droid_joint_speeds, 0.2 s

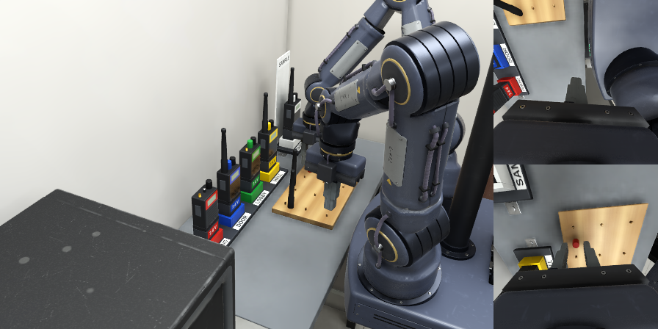R joints 2 26 -3 120 -33 36 -67, 381 -240 50, 0 0 -100, -100 0 0, 30. L joints -29 2 13 136 -18 58 134, 225 99 170, 0 0 -100, -99 17 0, 0. Torso joints 540. Base. Camera 17 915 763, 38 -77 -52, -89 -45 1

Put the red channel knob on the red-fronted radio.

[0.01, 0.16, -0.06, 0.02, -0.10, -0.18, 0.08, 0.73, 0.00, 0.00, 0.00, 0.00, 0.00, 0.00, 0.00, 1.00, 0.000, 0.000, 0.000, 0.00]
